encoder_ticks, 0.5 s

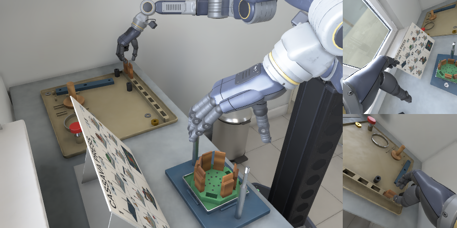R joints 83 74 -83 67 93 -58 -36, 498 -527 119, 0 0 -100, 97 22 0, 24, tips 15 27 125, 24 67 125, 7 66 126, -10 40 66, -22 39 59. L joints 72 87 -42 88 94 -102 -12, 446 372 392, 0 0 -100, -88 48 0, 96, tips 15 12 123, 21 -106 124, 4 -106 125, -13 -107 122, -28 -104 102. Torso joints 604. Base. Camera 651 735 725, -22 -78 -59, -96 27 -1
2992,2893,1100,2813,3110,1385,1644,24,15,27,125,24,67,125,7,66,126,-10,40,66,-22,39,59,2866,3042,1573,3045,3114,887,1915,96,15,12,123,21,-106,124,4,-106,125,-13,-107,122,-28,-104,102,604,0,0,2048

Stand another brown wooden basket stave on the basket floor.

2992,2871,1092,2810,3092,1404,1646,25,15,27,125,24,67,125,7,66,126,-10,40,66,-21,39,59,2866,3042,1573,3045,3114,887,1915,96,15,12,123,21,-106,124,4,-106,125,-13,-107,122,-28,-104,102,604,0,0,2048
